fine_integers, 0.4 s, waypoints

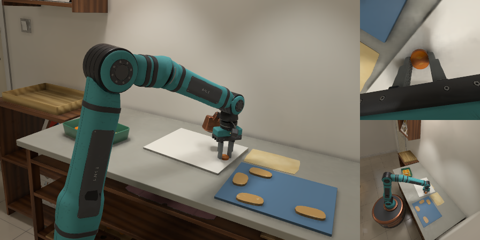R 641 -288 25, -1 0 -100, -71 71 0, 32. Camera -574 -574 600, 87 35 -33, 40 -92 7
64078,-28821,2469,11993,-28938,8,3235

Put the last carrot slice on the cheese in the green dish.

63726,-26061,8660,12018,-29000,32,3078
